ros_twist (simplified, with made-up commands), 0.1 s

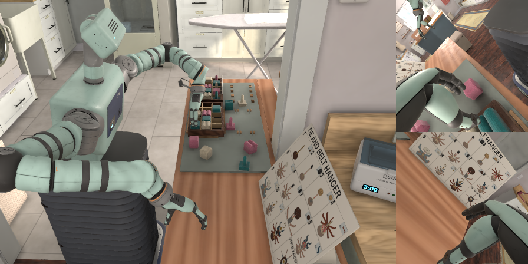R 415 -418 145, 0 0 -100, 100 0 0, 81, tips 13 -10 103, 18 89 104, 3 90 105. L 386 170 97, -2 -1 -100, -4 100 -1, 49, tips 12 -8 104, 18 -70 105, 3 -71 105. Base. Camera 516 -1000 849, -8 82 -57, 100 8 -3

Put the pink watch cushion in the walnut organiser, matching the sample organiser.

right_twist: {linear: {x: 0.004, y: -0.004, z: -0.004}, angular: {x: 0.00, y: 0.00, z: 0.00}}
right_gripper: {position: 0.081}
right_thumb: {thumb_x: 0.000, thumb_y: 0.000, thumb_z: 0.000}
right_index: {index_x: 0.000, index_y: 0.000, index_z: 0.000}
right_middle: {middle_x: 0.000, middle_y: 0.000, middle_z: 0.000}
left_twist: {linear: {x: 0.004, y: -0.175, z: -0.055}, angular: {x: 0.00, y: 0.00, z: 0.00}}
left_gripper: {position: 0.049}
left_thumb: {thumb_x: 0.000, thumb_y: 0.000, thumb_z: 0.000}
left_index: {index_x: 0.000, index_y: 0.000, index_z: 0.000}
left_middle: {middle_x: 0.000, middle_y: 0.000, middle_z: 0.000}
cmd_vel: {linear: {x: 0.000, y: 0.000}, angular: {z: 0.00}}
